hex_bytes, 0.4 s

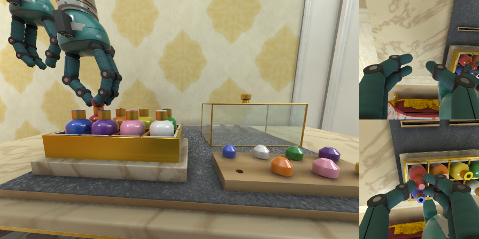R -172 -9 249, 10 100 0, 99 -10 -7, 10, tips 0 -13 144, 12 15 147, -12 13 146. L -339 -102 314, 1 100 0, 100 -1 -9, 22, tips 0 20 145, 12 -19 146, -12 -19 147. Base. Head 5 8. Camera 918, 0 14 99, 100 0 0

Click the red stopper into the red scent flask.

7FE80982C800800800FFF8007A783880084582B80084E828800800800800800800D2E800800800800800800800800800800800800800800
